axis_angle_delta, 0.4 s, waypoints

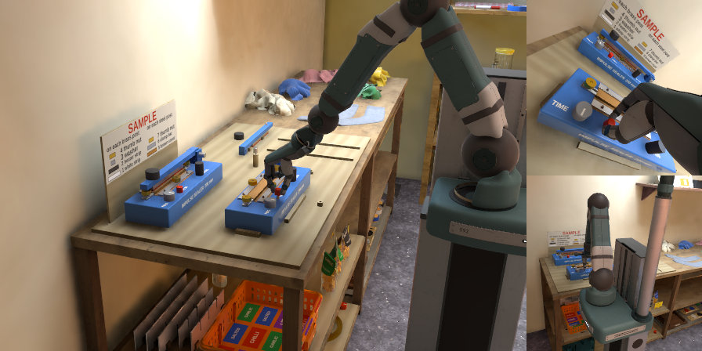R -15 -500 99, 0 0 -100, -18 -98 0, 5, tips 15 33 124, 16 61 125, 7 45 62. Base. Camera 1316 -27 701, -87 -34 -37, -36 93 1

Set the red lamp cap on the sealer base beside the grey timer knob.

position: -0.1 0.1 -0.4; rotation: 0.24 0.27 0.93 0.1; gripper: 0.0; thumb: 0.1 1.1 -0.3; index: 0.2 -1.0 -0.3; middle: 0.0 0.0 0.0
base: 0.0 0.0 0.0
